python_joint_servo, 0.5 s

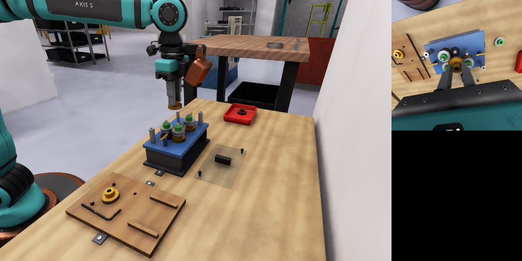R joints -19 7 88 0 84 25, 698 222 188, 0 -1 -100, 9 100 -1, 23. Camera 952 -309 412, -29 82 -49, 94 33 0
arm.servo_j([-0.338, 0.130, 1.539, -0.008, 1.472, 0.431])
arm.gripper.move(0.023)

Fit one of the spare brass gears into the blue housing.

arm.servo_j([-0.385, 0.141, 1.565, -0.002, 1.434, 0.479])
arm.gripper.move(0.018)
